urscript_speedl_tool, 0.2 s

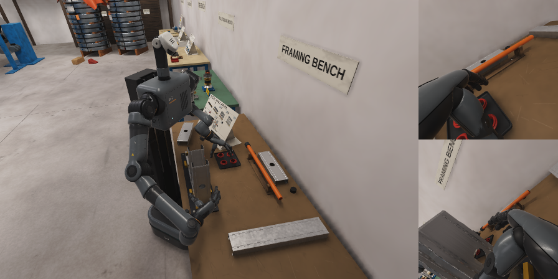R -52 816 715, -21 1 98, 98 -1 21, 96, tips 17 -18 119, 30 111 121, 6 112 122, -18 112 118. L 51 883 1079, 10 96 -27, -99 10 -2, 96, tips 17 18 120, 30 -111 121, 6 -112 122, -18 -112 118. Base. Camera 984, -2 57 82, 100 3 0

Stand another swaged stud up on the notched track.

speedl(in_tool([0.002, 0.003, -0.011, -0.01, -0.03, -0.02]), a=5) # right
rq_move(0) # right
set_thumb([0.000, 0.000, 0.000]) # right
set_index([0.000, 0.000, 0.000]) # right
set_middle([0.000, 0.000, 0.000]) # right
set_ring([0.000, 0.000, 0.000]) # right
speedl(in_tool([0.000, 0.000, 0.000, 0.00, 0.00, 0.00]), a=5) # left
rq_move(0) # left
set_thumb([0.000, 0.000, 0.000]) # left
set_index([0.000, 0.000, 0.000]) # left
set_middle([0.000, 0.000, 0.000]) # left
set_ring([0.000, 0.000, 0.000]) # left
set_base([0.000, 0.000, 0.00])
